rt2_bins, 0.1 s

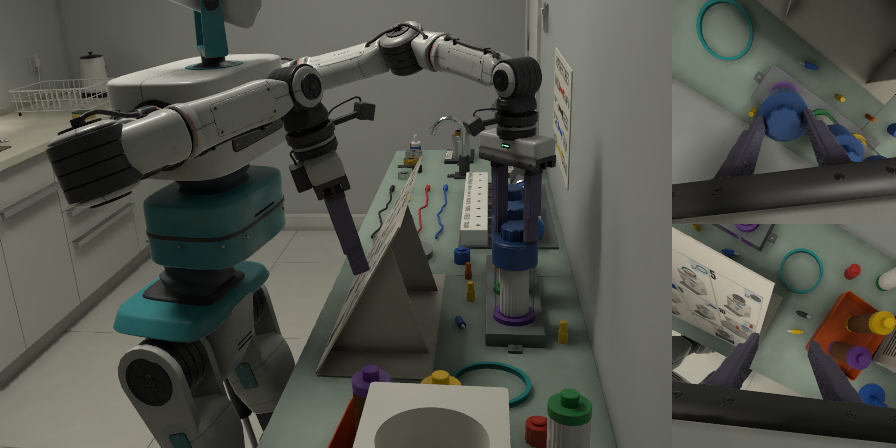R 384 -207 1039, 22 12 -97, 48 -87 0, 72. L 583 58 994, 0 0 -100, -80 60 0, 57. Base. Camera 733 -1151 1444, -35 88 -33, 94 34 -7

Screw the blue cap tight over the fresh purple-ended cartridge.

0 128 128 128 128 128 128 112 128 128 128 128 128 171 141 128 128 128
